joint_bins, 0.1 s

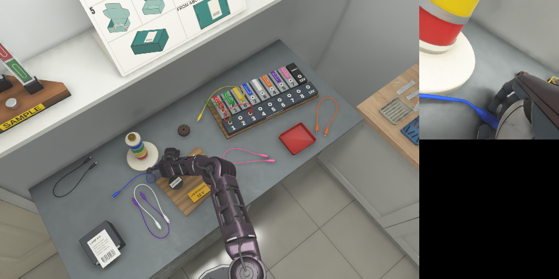R joints 81 56 -123 69 53 -50 107, 519 -477 1, 0 0 -100, 44 -90 0, 12, tips 14 22 90, 15 57 91, 6 37 61, -8 34 52, -18 33 48. Torso joints 790. Base. Camera 140 -115 1261, 19 -38 -91, -91 -42 -2

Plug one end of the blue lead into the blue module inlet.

128 128 128 128 128 128 128 38 128 128 128 128 128 128 128 128 128 128 128 128 128 128 128 128 128 128 128
